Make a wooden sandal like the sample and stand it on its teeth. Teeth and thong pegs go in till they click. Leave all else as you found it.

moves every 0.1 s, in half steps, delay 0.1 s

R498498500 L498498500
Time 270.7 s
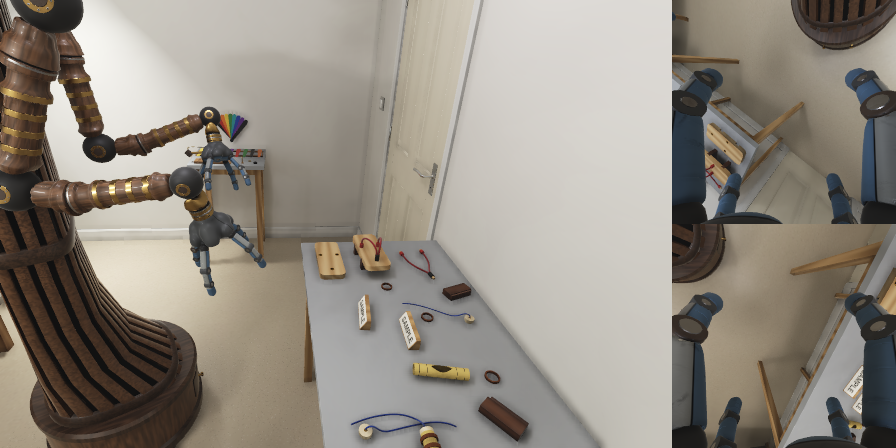C527 R427654478527595516594478473195t500390679i609500679m500609679r391500679e305595459 L393638592522589461405529513195t500610679i610500679m500390679r390500679e284602581

Ri503500499r497500499
Ri513500494r487500494
Ri523500489r477500489
Ri530500482r470500482
Ri521500487r479500487
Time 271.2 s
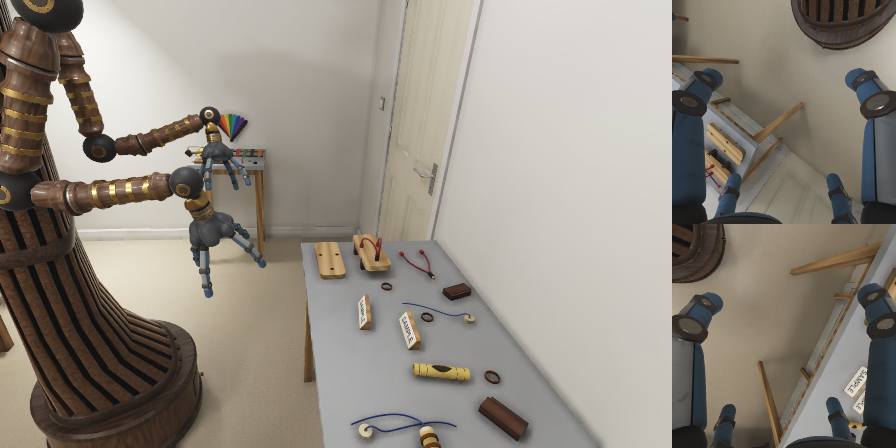C527 R427654478527595516594478473195t500390679i633500668m500609679r367500668e305595459 L393638593522589461405529513195t500610679i610500679m500390679r390500679e284602581

Ri513500489r487500489
hold
Ri504500496r496500496
Ri504500496r496500496
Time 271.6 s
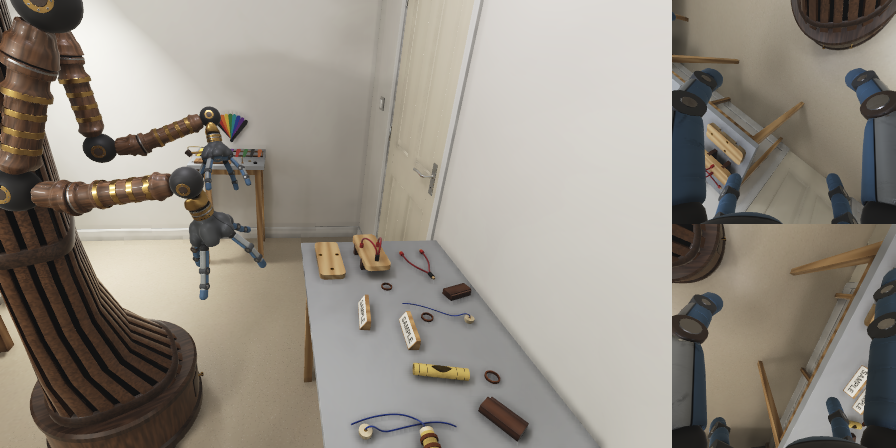C527 R427654478527595516594478473195t500390679i641500662m500609679r359500662e305595459 L393638593522589461405529513195t500610679i610500679m500390679r390500679e284602581

Rt500506500m500494500 L486500503502500500500
Rt500512500i504500496m500489500r496500496 L469500511506498501500
Rt500511500m500489500 L442502521510496503500
Rt500509500m500489500 L415502534515494507500
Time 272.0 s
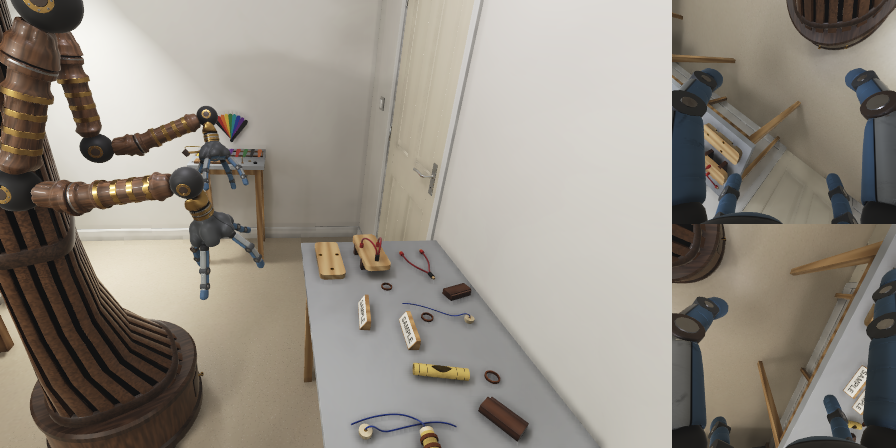C527 R428654478527595516594478473178t500402679i641500662m500599679r359500662e305595459 L386639595521591465405527512195t500610679i610500679m500390679r390500679e279603580

Rt500506500m500489500 L397504539519492508500
Rt500505500m500489500 L389504542521490508500
Rt500505500m500489500 L386504544521490508500
Rt500507500m500489500 L386504546521490508500
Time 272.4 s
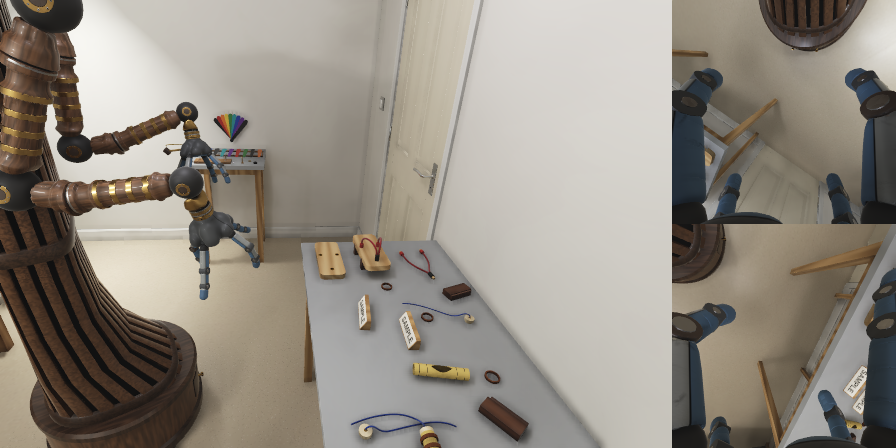C527 R427654478527595516594478473156t500409679i641500662m500585679r359500662e305595459 L362640605518596481402520509195t500610679i610500679m500390679r390500679e260601574

Rt500508500m500489500 L387506544521490508500
Rt500508500m500489500 L387506544523492506500
Rt500508500m500489500 L387506544523492506500
Rt500508500m500495500 L387506544523490506500
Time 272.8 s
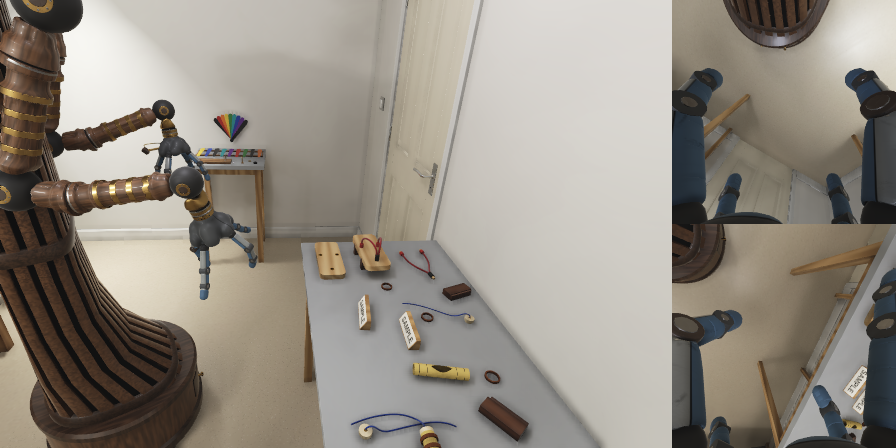C527 R427654478527595516594478473132t500420679i641500662m500571679r359500662e305595459 L337641616515599498401515505195t500610679i610500679m500390679r390500679e239596568

Rt500508500m500496500 L387504544523490506500
Rt500508500 L387504542523490506500
Rt500504500 L387506544523490506500
Rt500504500 L389506544522490504500
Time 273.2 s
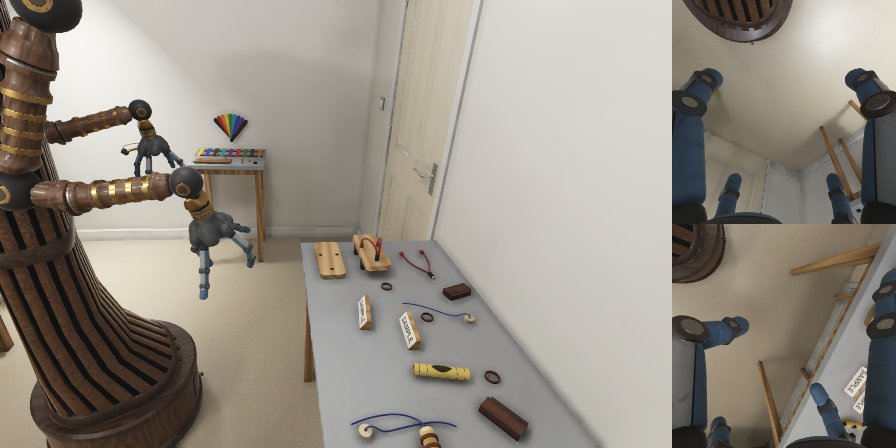C527 R427654478527595516594478473119t500429679i641500662m500568679r359500662e305595459 L312642626510598515401510500195t500610679i610500679m500390679r390500679e219585559

Rt500502499m500496499 L391506542522490504500e422436459
Rt500509499i502500498m500486498r498500498 L395506540520490504500
Rt500502500i505500495m500497500r495500495 L415504534518492502500
Ri503500497m500505500r497500497 L442502523512496503500
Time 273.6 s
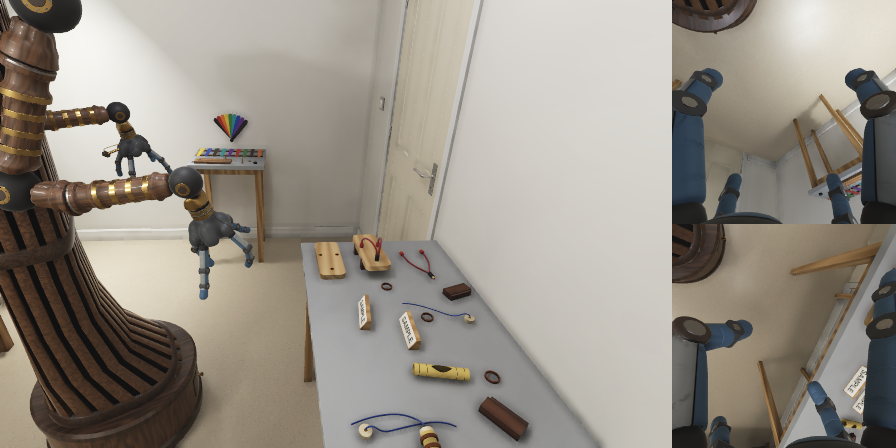C527 R427653478527595516594478473105t500435679i640500663m500560678r360500663e305595459 L290643636507595531401509494195t500610679i610500679m500390679r390500679e204571550

Ri503500497m500508501r497500497 L467502513508498501500
hold
Ri504500497r496500497
hold
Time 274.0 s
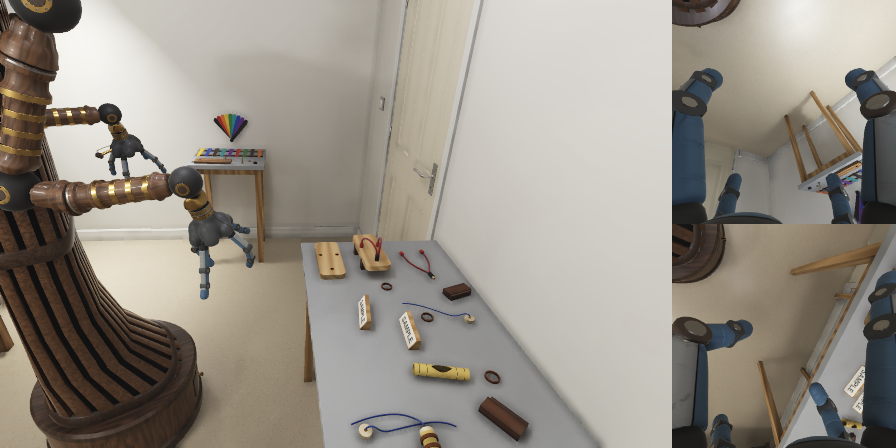C527 R427654478527595516594478473114t500433679i638500664m500567679r362500665e305595459 L285644638506594534401508494195t500610679i610500679m500390679r390500679e202568548

Ri505500496r495500496
Ri505500496r495500496
Ri505500496r495500496
Re499496488
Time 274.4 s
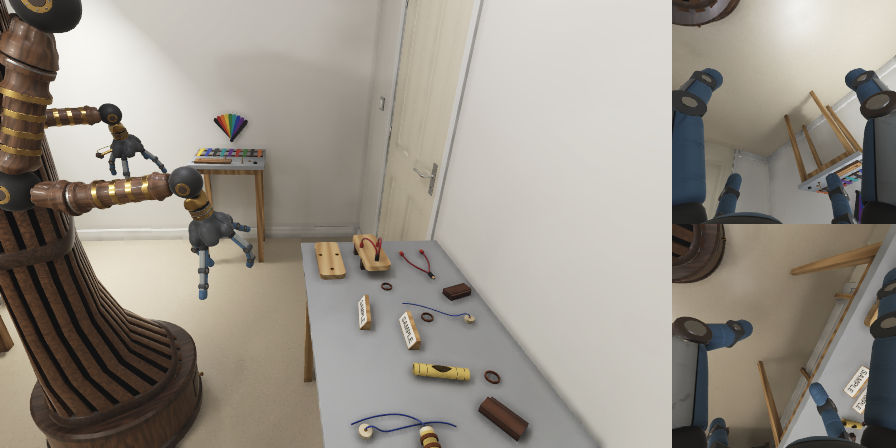C527 R427654478527595516594478473115t500433679i644500660m500567679r356500660e305595459 L286644638506594534401508494195t500610679i610500679m500390679r390500679e202569548

Re500496476
hold
hold
hold
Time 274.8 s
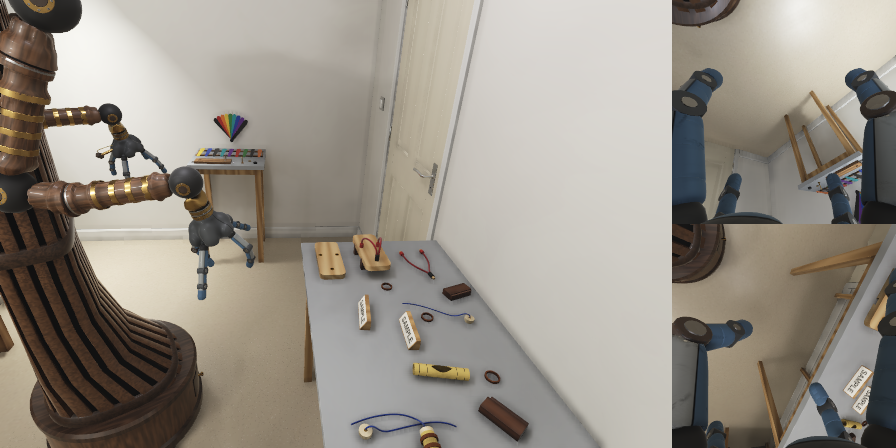C527 R427654478527595516594478473115t500433679i646500658m500567679r354500658e305595456 L286644637506594534401508494195t500610679i610500679m500390679r390500679e202569548

hold
B502499499
B510497494
B523493487
B535490481
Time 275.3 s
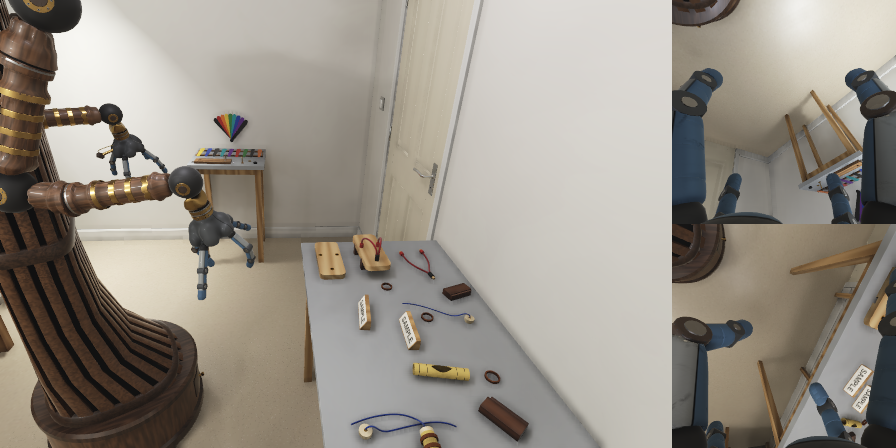C527 R428653477528595516593477472115t500433679i646500658m500567679r354500658e309595458 L289643638507594534401509495195t500610679i610500679m500390679r390500679e207568551

B544486475
B552484471
B556482468
B557482468
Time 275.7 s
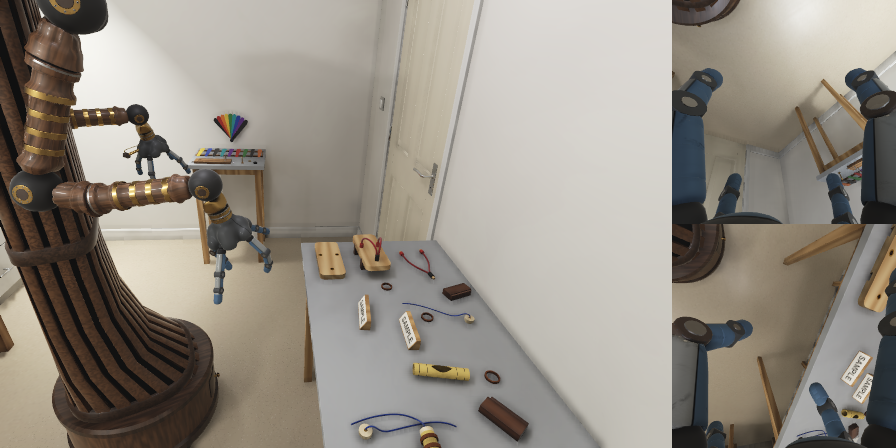C527 R447654472529595514591478464115t500433679i646500658m500567679r354500658e326595462 L321644644509594533400509503195t500610679i610500679m500390679r390500679e233569564

B555482468
B551484471
B544486474
L496498498500500500500 B535489480
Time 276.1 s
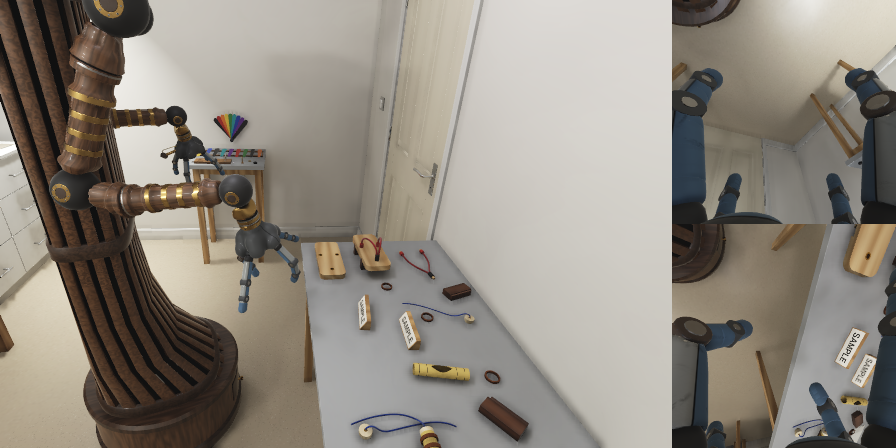C527 R467654463530595511587478456115t500433679i646500658m500567679r354500658e344595465 L358644647512594532401508512195t500610679i610500679m500390679r390500679e261569575

B524492486
B512496493
L492500501
hold
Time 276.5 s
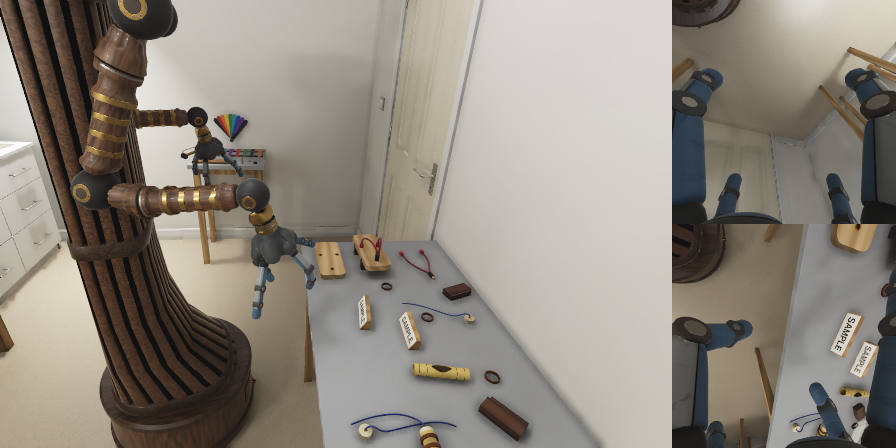C527 R474654459530595510585478453115t500433679i646500658m500567679r354500658e349594466 L372643646512594532402507516195t500610679i610500679m500390679r390500679e269568577

hold
hold
hold
hold
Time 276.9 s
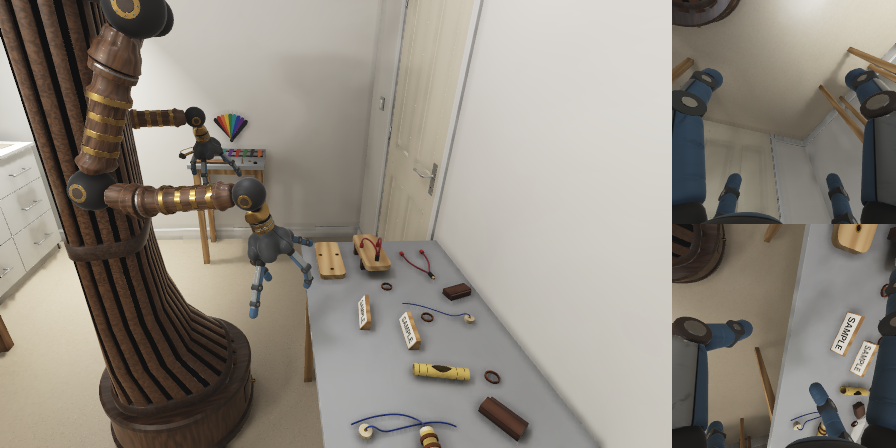C527 R473653459530595510585478453115t500433679i646500658m500567679r354500658e349595466 L370644647513594532402508516195t500610679i610500679m500390679r390500679e269569578

hold
hold
hold
R504500518500496500500
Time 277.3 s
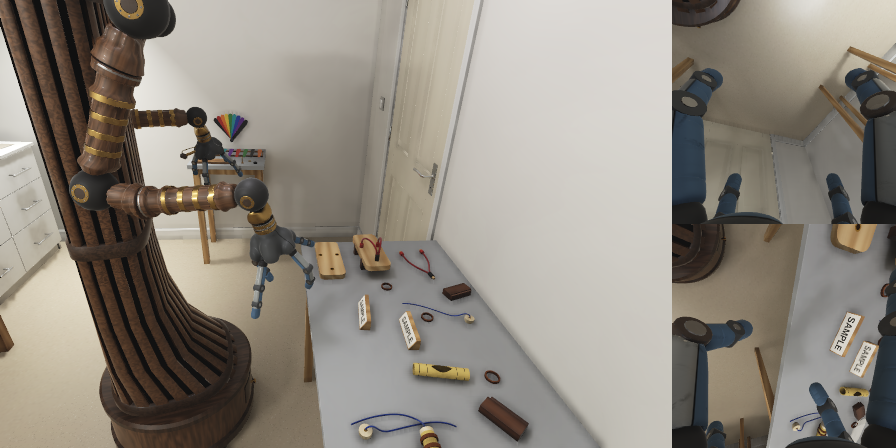C527 R473654459530595510585478453115t500433679i646500658m500567679r354500658e350595466 L371644647513594532402508516195t500610679i610500679m500390679r390500679e269569578

R512500543498490498500
R523500574498484498500
R531500600498480498500
R534500613496476498500
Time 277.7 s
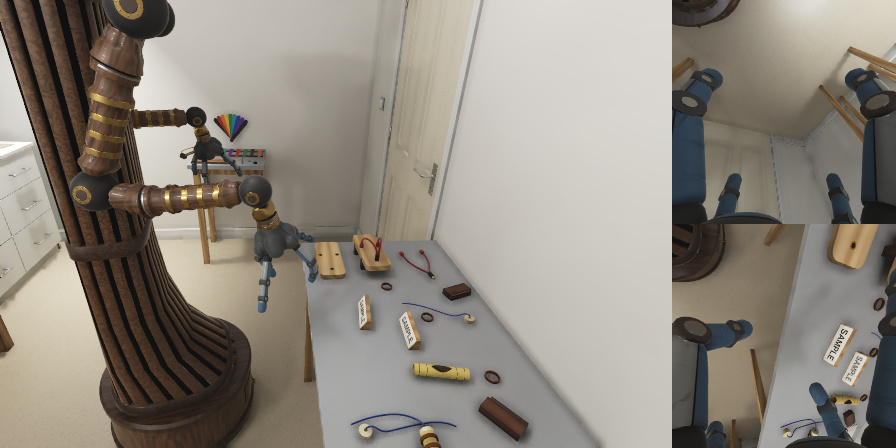C527 R477654472530595512589477461115t500433679i646500658m500567679r354500658e353596465 L370644647513594532402508516195t500610679i610500679m500390679r390500679e269569578

R532500616496474496500
R533500618498474496500
R533504618498474496500
R535508617496474496500
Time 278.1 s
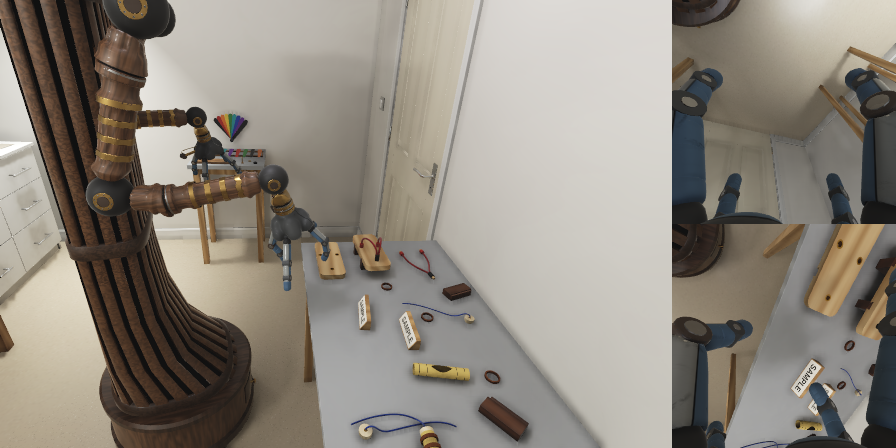C527 R484654498530594514594473480115t500433679i646500658m500567679r354500658e364599466 L371644647513594532402508516195t500610679i610500679m500390679r390500679e269569578

R535512617496474496500
R533514618496474496500
R532516614496476496500
R535522601492480503500
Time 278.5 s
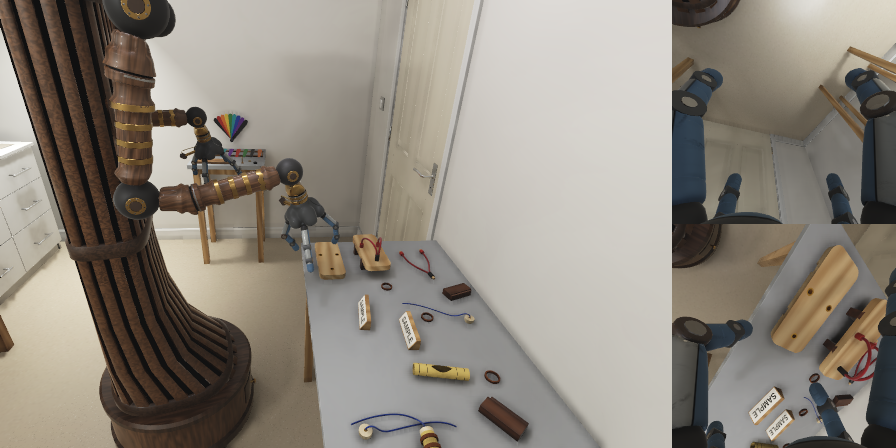C527 R492657524529594515596471500115t500433679i646500658m500567679r354500658e379602472 L371644647513594532402508516195t500610679i610500679m500390679r390500679e269569578

R540532585489482513500
R542544561486490525500
R542552538483496534500
R536546523485498529500
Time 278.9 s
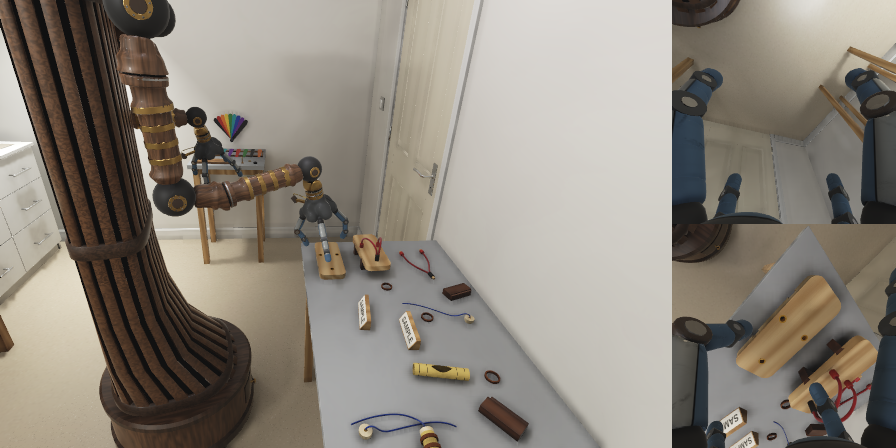C527 R500666541515599508598484513115t500433679i646500658m500567679r354500658e404602485 L371644647513594532402508516195t500610679i610500679m500390679r390500679e269569578

R525532514488500523500
R512516505493500513500
R502502500498500504500
hold
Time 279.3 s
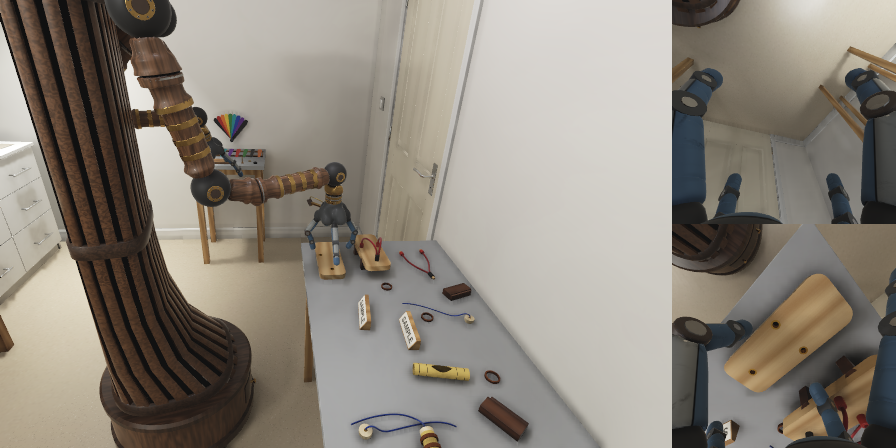C527 R505673544500600500599500514115t500433679i646500658m500567679r354500658e415599491 L371644647513594532402508516195t500610679i610500679m500390679r390500679e269568577

hold
hold
hold
hold
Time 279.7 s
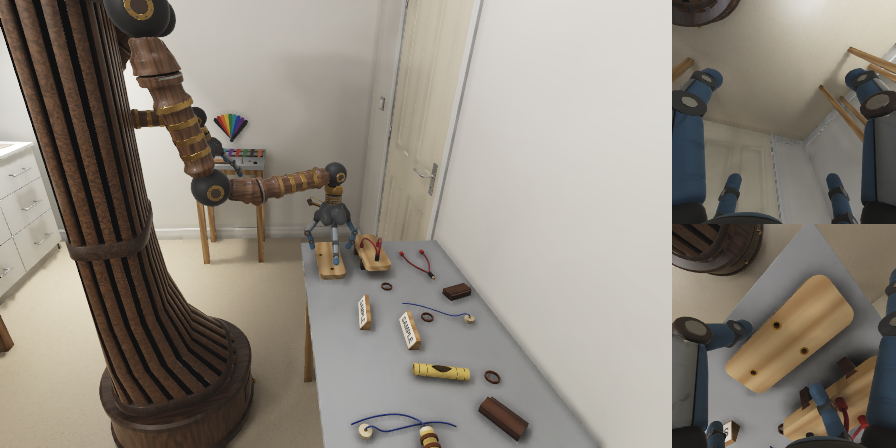C527 R504672544500600500599500514115t500433679i646500658m500567679r354500658e415599491 L371644647513594532402508516195t500610679i610500679m500390679r390500679e269569577

R500498496
hold
hold
hold
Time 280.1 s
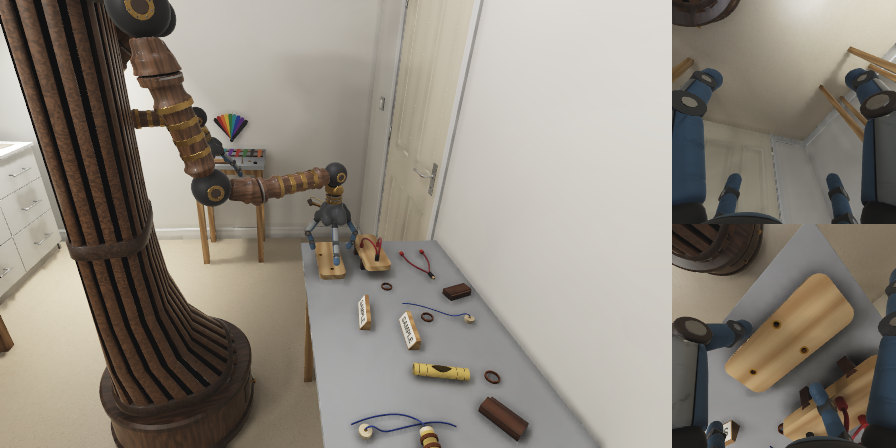C527 R504672544500600500599500514115t500433679i646500658m500567679r354500658e415599491 L371644647513594532402508516195t500610679i610500679m500390679r390500679e269569577

R498508500
R494518501
R492530501
R494540501
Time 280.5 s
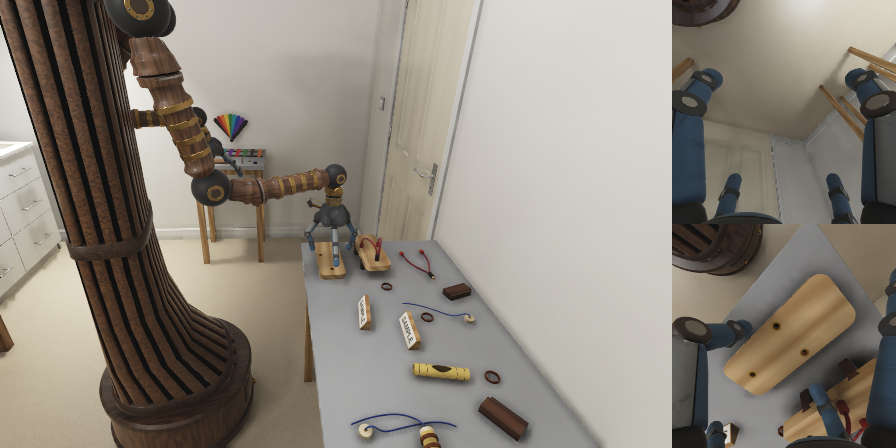C527 R504675544500600500599500514115t500433679i646500658m500567679r354500658e415599491 L371644647513594532402508516195t500610679i610500679m500390679r390500679e269569577

R496544500
R498540498
R498528498
R500518498
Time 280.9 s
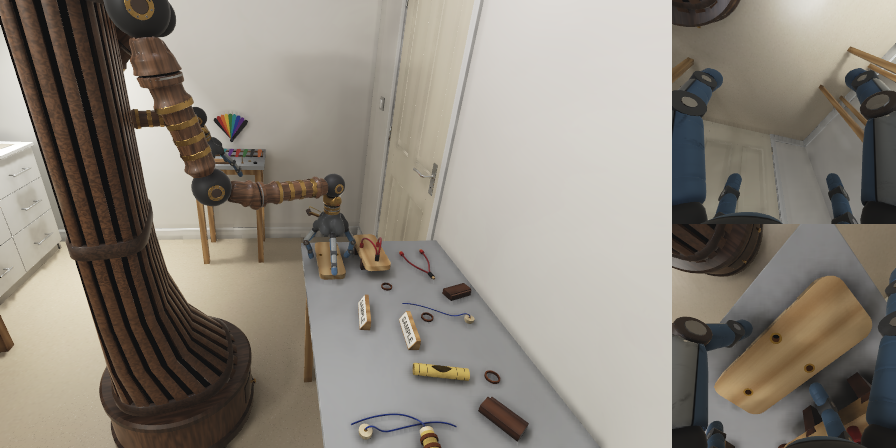C527 R503685544500600500599501514115t500433679i646500658m500567679r354500658e415599491 L371644647513594532402508516195t500610679i610500679m500390679r390500679e269569577

hold
hold
R498498498t500503500m500497500
Rt500505500m500495500
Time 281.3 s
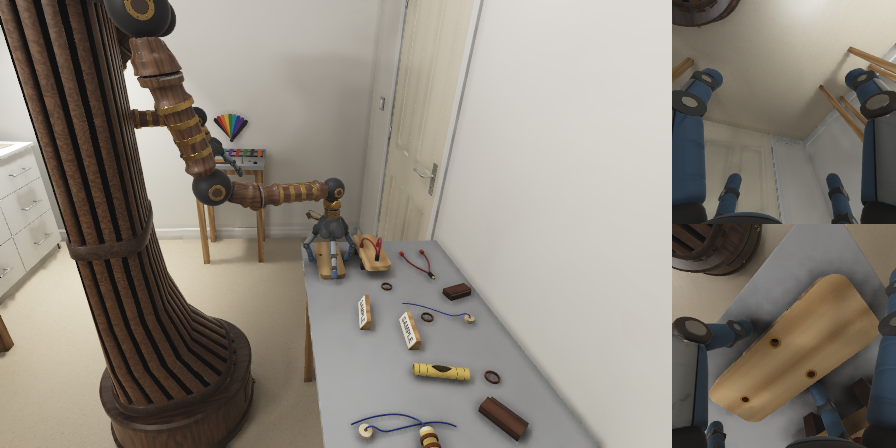C527 R503686544500600500599500514115t500433679i646500658m500567679r354500658e415599491 L371644647513594532402508516195t500610679i610500679m500390679r390500679e269569577

Rt500505500m500495500
Rt500505500m500495500
Rt500505500m500495500
Rt500505500m500495500
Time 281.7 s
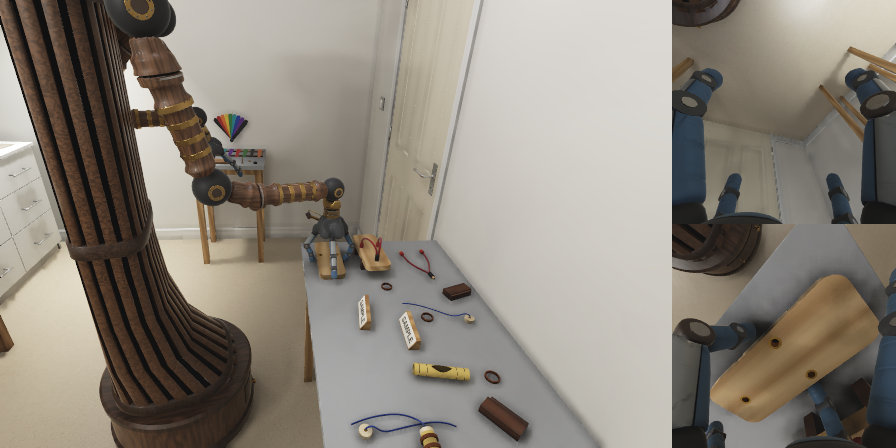C527 R503686544500600500599500514102t500440679i646500658m500561679r354500658e415599491 L371644647513594532402508516195t500610679i610500679m500390679r390500679e269569577

Rt500505500m500494500
Rt500506500m500494500
Rt500506500m500499500
Rt500503499m500495499
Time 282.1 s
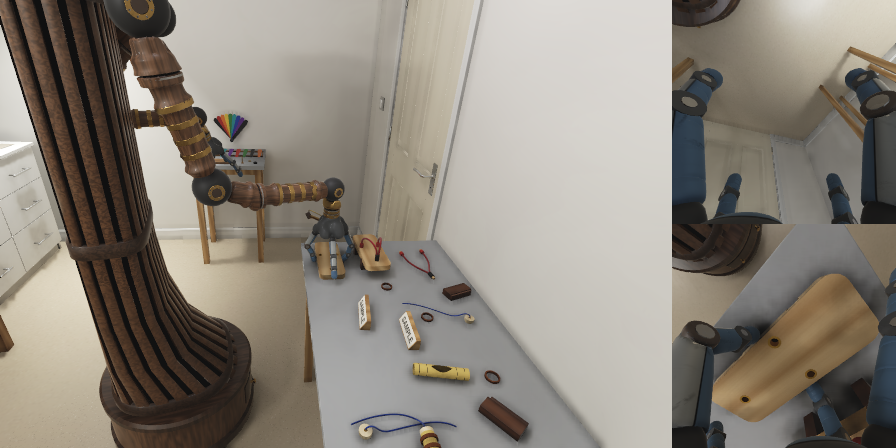C527 R503686544500600500599500514092t500446679i646500658m500557680r354500658e415599491 L371644647513594532402508516195t500610679i610500679m500390679r390500679e269569577

Rt500508497i496500504m500485496r504500504
Rt500514495i493500506m500476493r507500506
Rt500516495i492500506m500475492r508500506
Rt500516495i492500506m500476493r508500506
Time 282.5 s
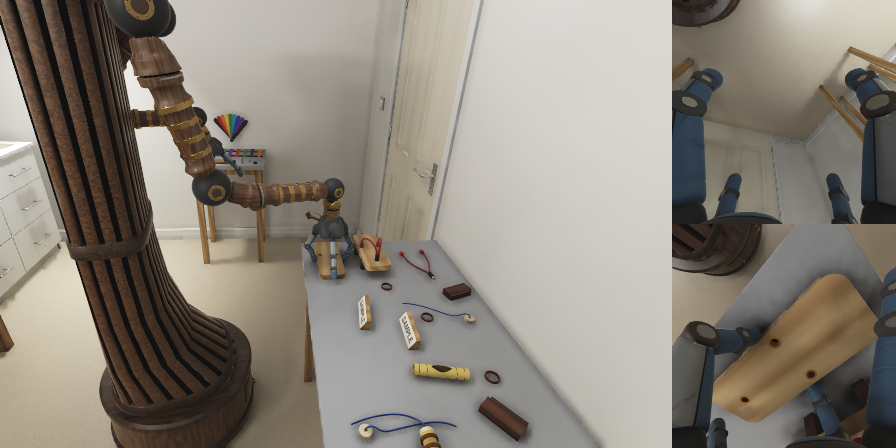C527 R503687544500600500599500514089t500447678i639500663m500555679r361500663e415599491 L371644647513594532402508516195t500610679i610500679m500390679r390500679e269569577

Ri492500506r508500506
Ri492500505r508500505
Ri492500505r508500505
Ri492500505r508500505
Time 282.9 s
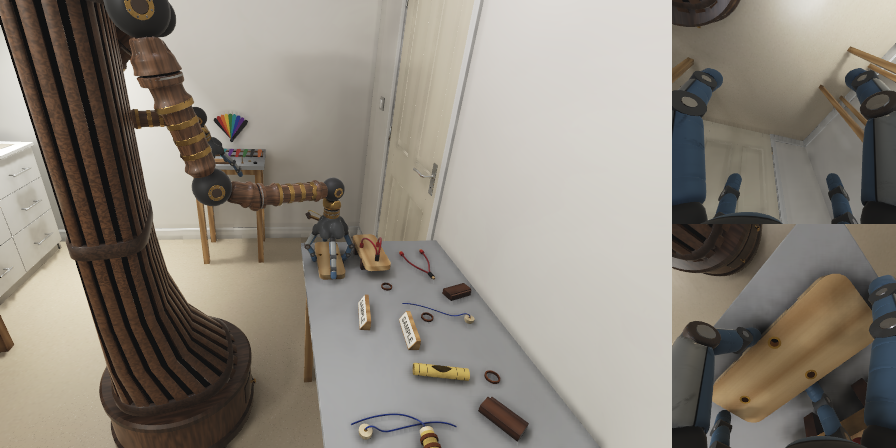C527 R503686544500600500599500514089t500447678i629500670m500555679r371500670e415599491 L371644647513594532402508516195t500610679i610500679m500390679r390500679e269569577

Ri492500505r508500505
Ri491500505r508500505
R498498498
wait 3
R498486498
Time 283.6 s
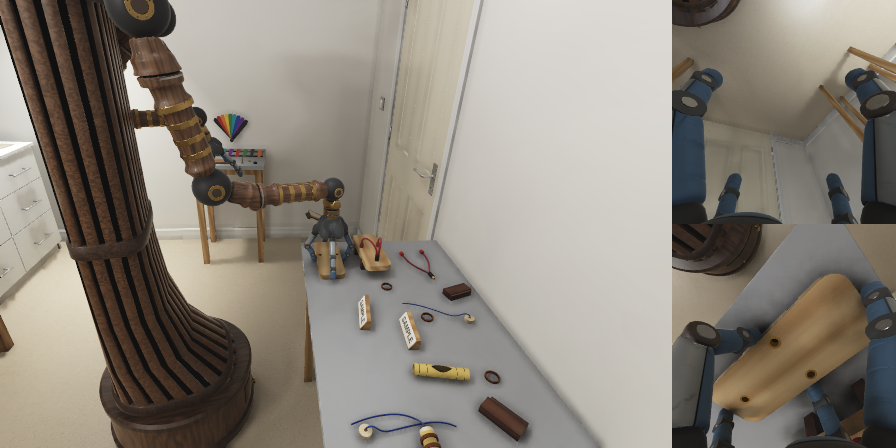C527 R503686544500600500599500514089t500447678i625500673m500555679r372500671e415599491 L371644647513594532402508516195t500610679i610500679m500390679r390500679e269569577

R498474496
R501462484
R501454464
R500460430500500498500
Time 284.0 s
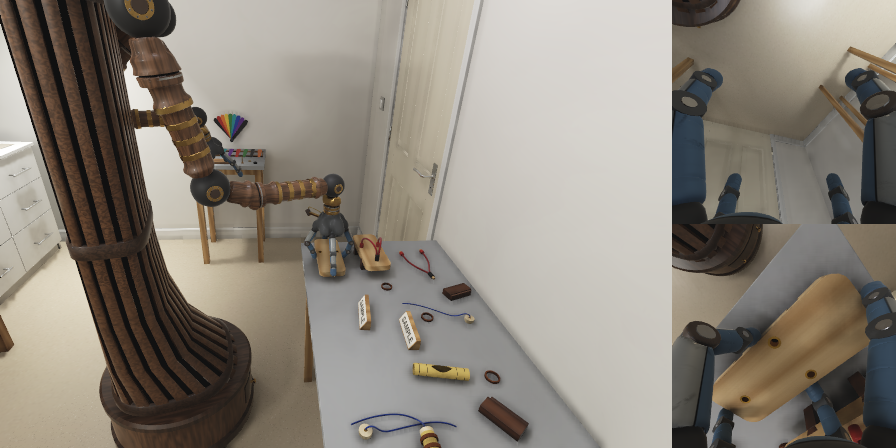C527 R503680542500600500599500514089t500447678i625500673m500555679r372500671e413600489 L371644647513594532402508516195t500610679i610500679m500390679r390500679e269569577

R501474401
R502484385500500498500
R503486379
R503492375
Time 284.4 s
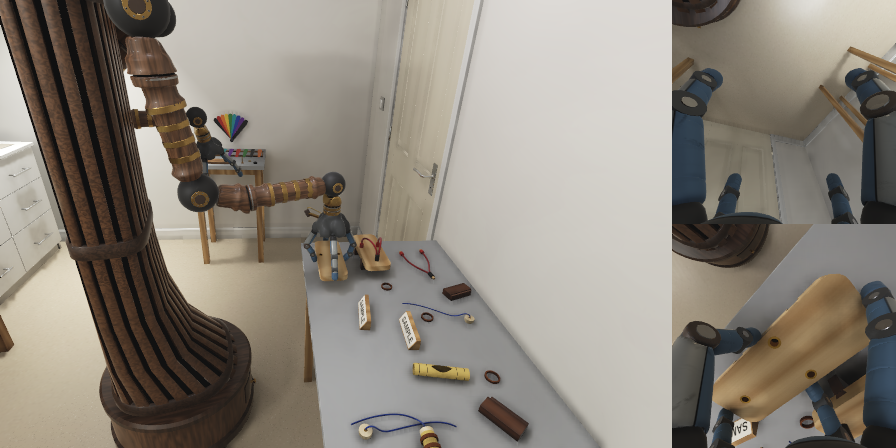C527 R504674520502600501599498514069t500455676i621500675m500544676r376500674e405602482 L371644647513594532402508516195t500610679i610500679m500390679r390500679e269569577

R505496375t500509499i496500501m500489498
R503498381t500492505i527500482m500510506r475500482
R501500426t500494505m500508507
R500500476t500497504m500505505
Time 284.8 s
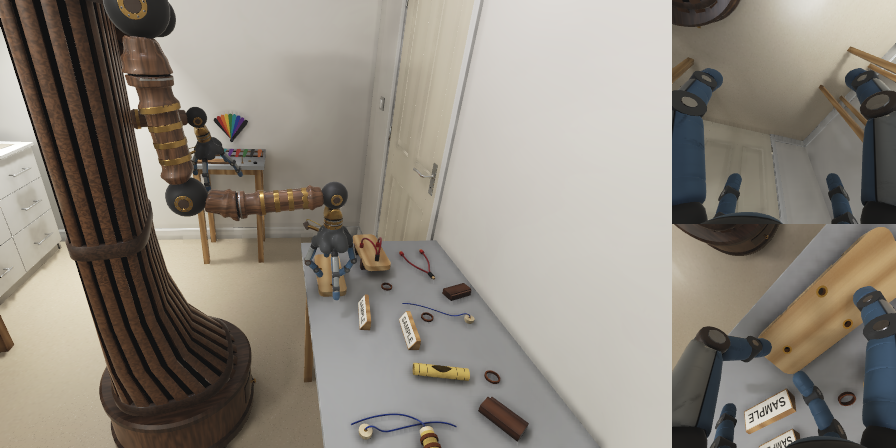C527 R505674494502600501599498514057t500459677i634500668m500536676r366500667e401602478 L371644647513594532402508516195t500610679i610500679m500390679r390500679e269569578

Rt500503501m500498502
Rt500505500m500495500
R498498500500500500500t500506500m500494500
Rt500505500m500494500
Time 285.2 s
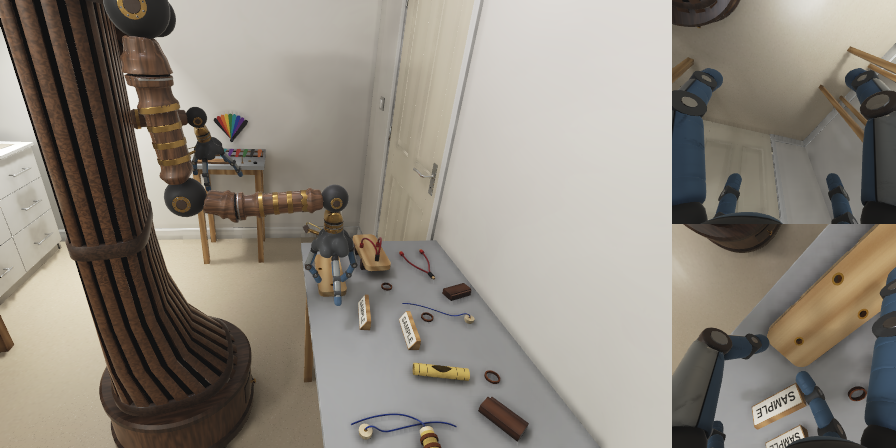C527 R505674493502600500599498514055t500462679i645500659m500536679r354500658e401602478 L371644647513594532402508516195t500610679i610500679m500390679r390500679e269569578

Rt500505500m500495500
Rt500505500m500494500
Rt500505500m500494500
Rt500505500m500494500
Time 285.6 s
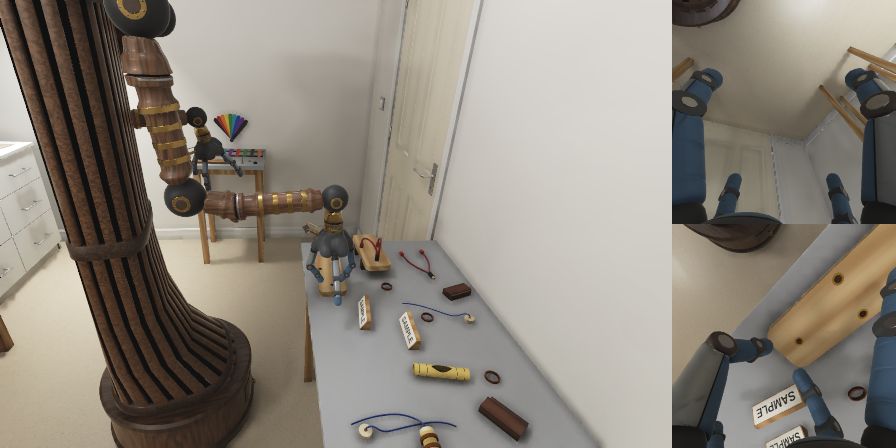C527 R505674493502600501599498514041t500469679i645500659m500529679r354500657e401602478 L371644647513594532402508516195t500610679i610500679m500390679r390500679e269569578

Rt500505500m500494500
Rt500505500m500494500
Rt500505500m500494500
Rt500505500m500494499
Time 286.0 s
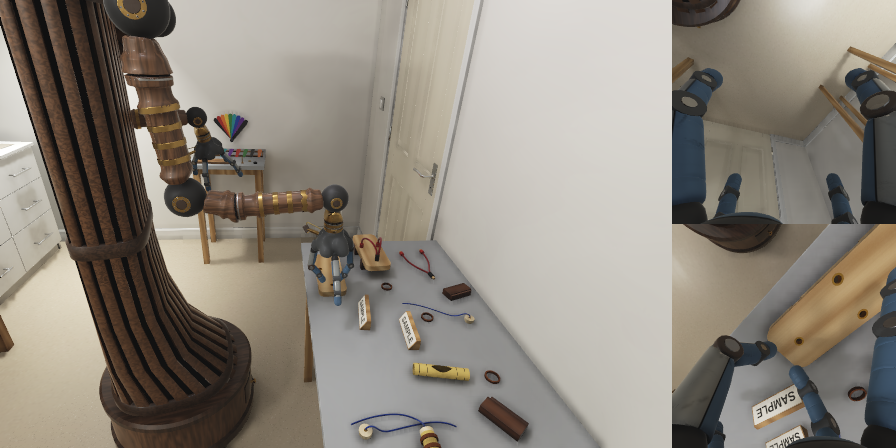C527 R505674493502600500599498514027t500475679i645500659m500522680r354500657e401602478 L371644647513594532402508516195t500610679i610500679m500390679r390500679e269569578

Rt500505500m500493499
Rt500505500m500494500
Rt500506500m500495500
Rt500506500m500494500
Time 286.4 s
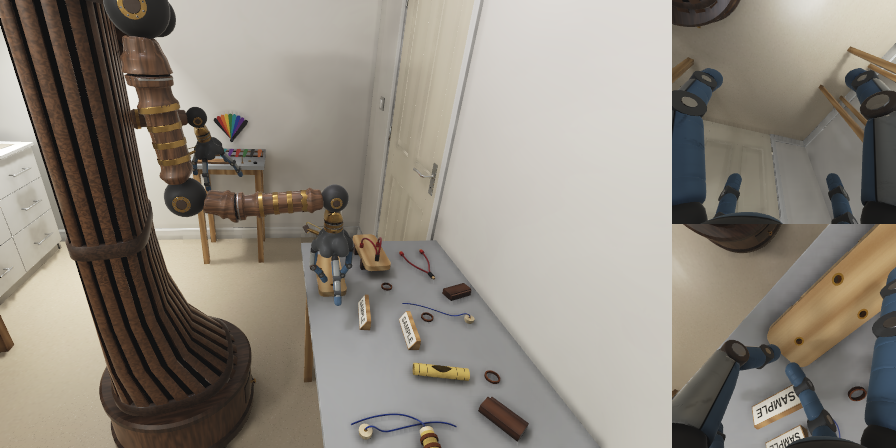C527 R505674493502600500599498514014t500482679i645500659m500515679r354500657e401602478 L371644647513594532402508516195t500610679i610500679m500390679r390500679e269569578

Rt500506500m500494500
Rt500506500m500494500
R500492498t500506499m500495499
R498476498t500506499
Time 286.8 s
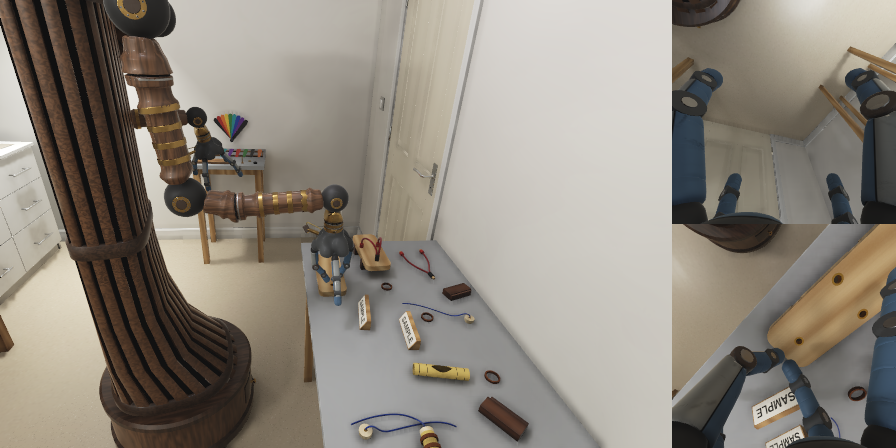C527 R505673493502600500599498514000t500489679i645500659m500508680r354500657e401602478 L371644647513594532402508516195t500610679i610500679m500390679r390500679e269569578

R496456504502500498500t500499501m500502500
R491436515501500494500t500477504m500524503
R483436538505500488500t500452503m500546502
R470460573508502479500t500447500m500554499
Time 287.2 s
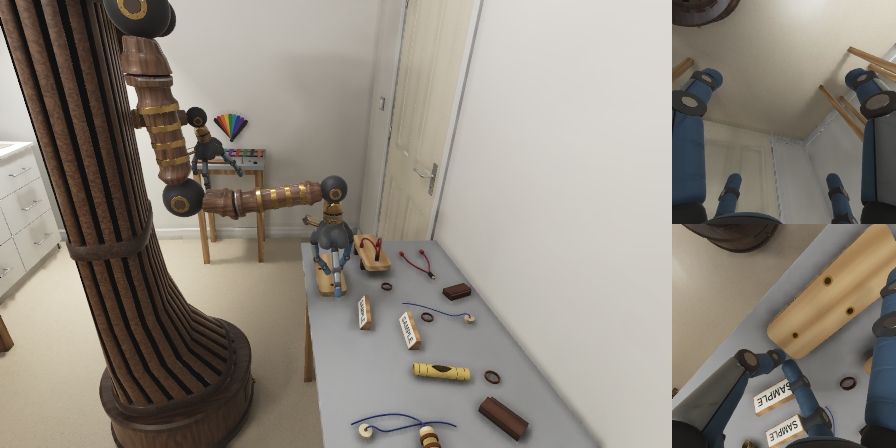C527 R504663496506600502599494514024t500477682i645500659m500520681r354500657e397603478 L371644647513594532402508516195t500610679i610500679m500390679r390500679e269569578

R464488594508502477500t500472496
R472512593506502481500t500486496m500520497
R493536575504500496500
R516562547496500518500
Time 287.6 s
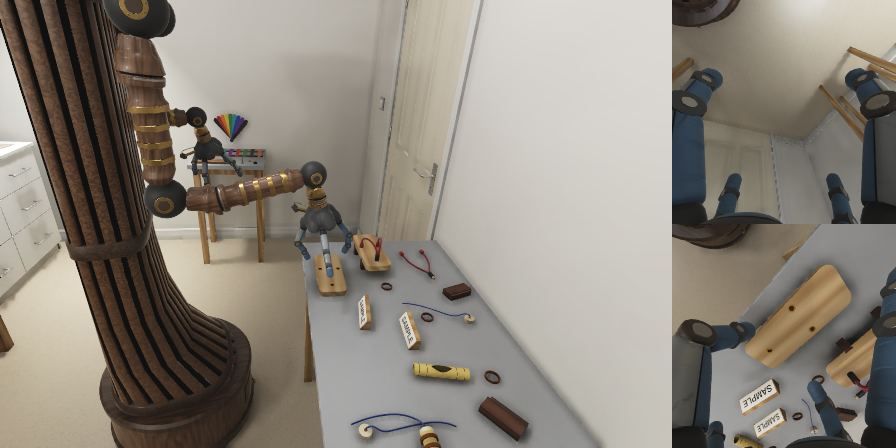C527 R499662515519598506597480512111t500435680i645500659m500566679r354500657e389603476 L370644647513594532402508516195t500610679i610500679m500390679r390500679e269569578

R530568523491500529500
R527552512492500525500
R514530505495500516500
R504508500
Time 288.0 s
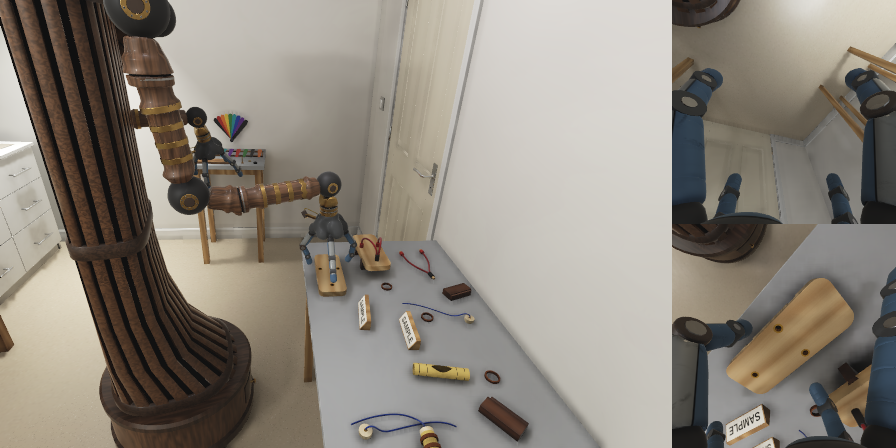C527 R504675520501600500599499512115t500433679i645500659m500567679r354500657e406601483 L371644647513594532402508516195t500610679i610500679m500390679r390500679e269569578

R498498498
hold
hold
hold
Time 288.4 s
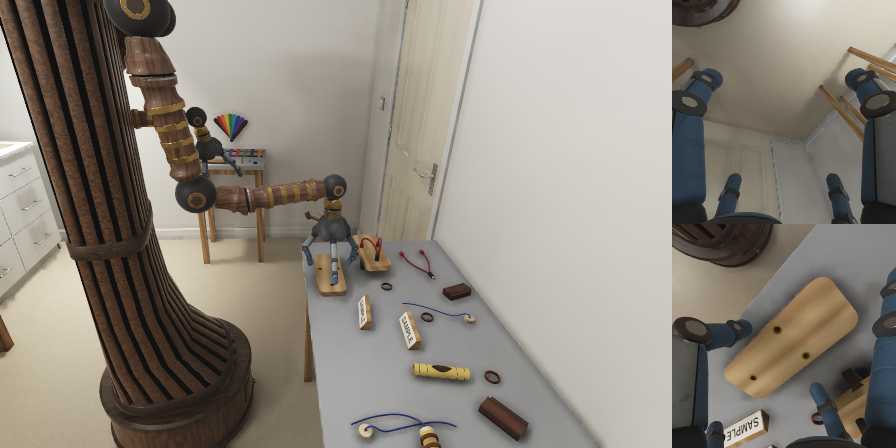C527 R504675520500600500599500512115t500433679i645500659m500567679r354500657e407601483 L370644647513594532402508516195t500610679i610500679m500390679r390500679e269569577

hold
R500502500
hold
hold
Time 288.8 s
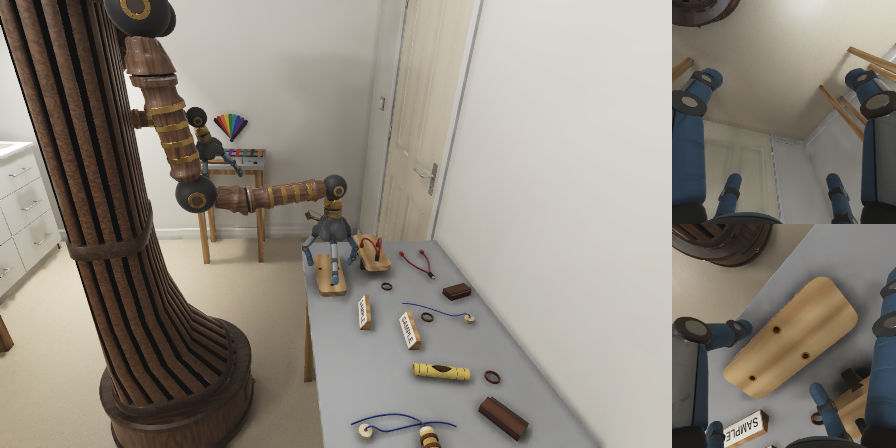C527 R504676520500600500599500512115t500433679i645500659m500567679r354500657e407601483 L371644647513594532402508516195t500610679i610500679m500390679r390500679e269569578

hold
hold
R500504498
R500512498
R498522498
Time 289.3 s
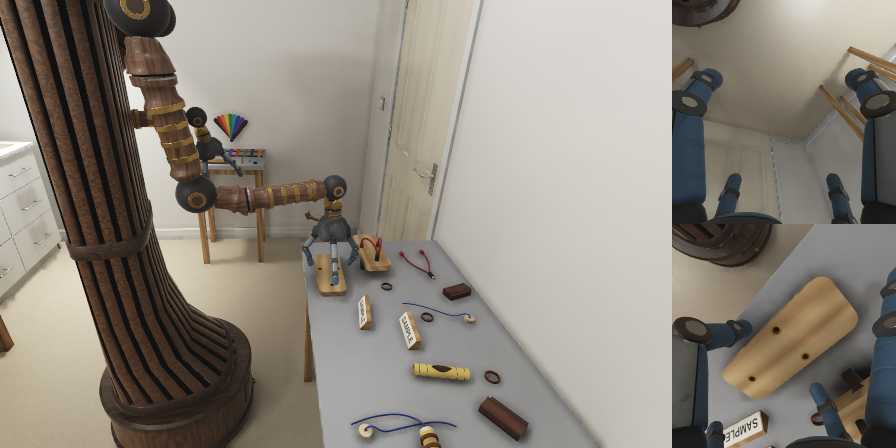C527 R504676520500600500599500512115t500433679i645500659m500567679r354500657e407601483 L371644647513594532402508516195t500610679i610500679m500390679r390500679e269569578

R496530498
R498534498
R498532498
R500524498
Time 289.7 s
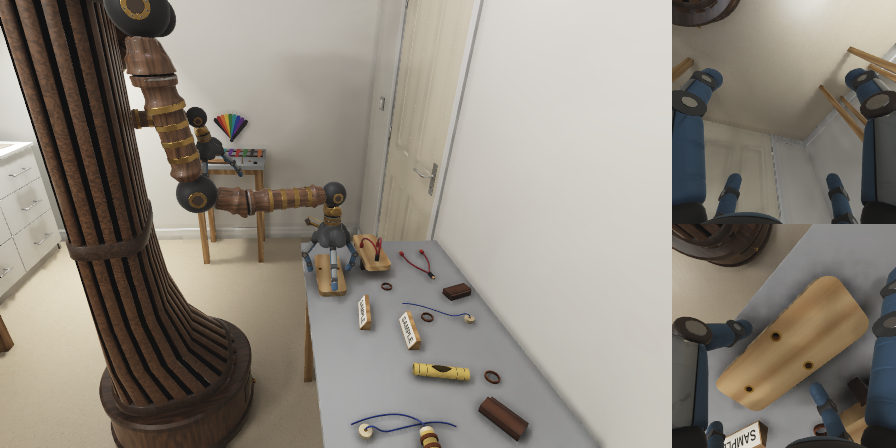C527 R504683520500600500599500512115t500433679i645500659m500567679r354500657e408601483 L371644647513594532402508516195t500610679i610500679m500390679r390500679e269569578

R500514498
R498506498
hold
hold
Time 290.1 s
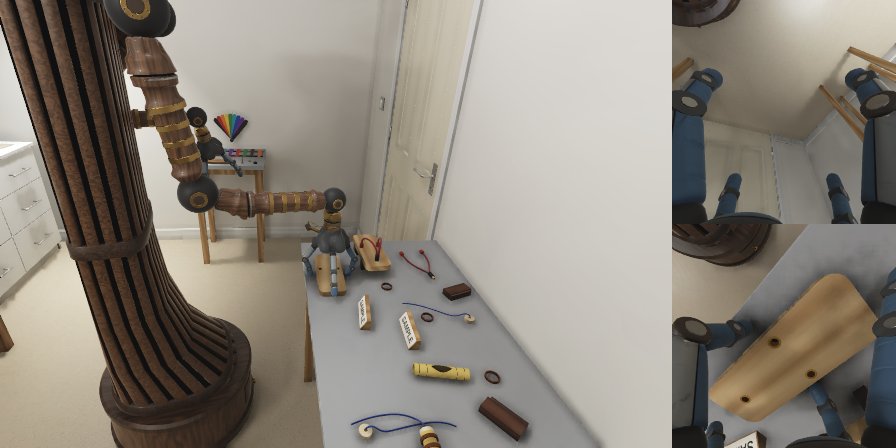C527 R504687520500600500599500512115t500433679i645500659m500567679r354500657e408601483 L371644647513594532402508516195t500610679i610500679m500390679r390500679e269569578

Rt500503500m500497500
Rt500505500m500495500
Rt500505500m500495500
Rt500505500m500495500
